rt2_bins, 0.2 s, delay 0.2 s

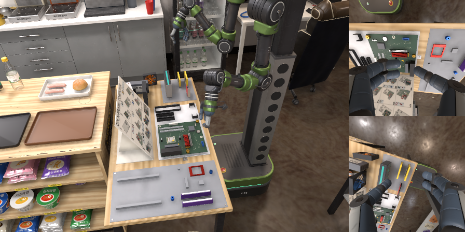R 392 -316 294, 0 0 -100, -91 -41 0, 65, tips 0 -42 145, 12 40 146, -12 40 146. L 370 392 194, 19 -11 -97, 9 99 -10, 24, tips 0 21 130, 12 -20 130, -12 -20 131. Base. Camera 577 1327 1068, -6 -75 -65, -99 11 -4

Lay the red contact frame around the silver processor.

0 128 128 128 128 128 128 123 128 128 128 128 128 128 128 128 128 123 132 128 134 138 121 206 128 128 128 128 128 128 128 128 128 128 128 128
